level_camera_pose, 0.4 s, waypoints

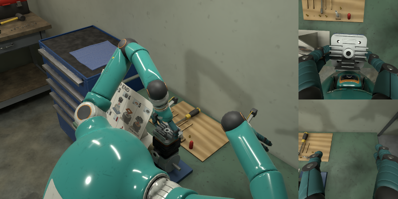R 368 711 728, 49 72 49, 71 0 -70, 126, tips 0 -75 146, 12 74 147, -12 74 147. L 75 771 827, 20 96 18, 65 1 -76, 84, tips 0 51 145, 12 -50 147, -12 -49 147. Base. Camera 1017, 0 60 80, 100 0 0
R592678432549572549571500430126t500500500i500500500m500500500 L519693457520596518565501424084t500500500i500500500m500500500 B500500500

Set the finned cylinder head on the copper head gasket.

R592678432548573549571500430126 L519694457521596518565500424069t500476498i500520499m500520499
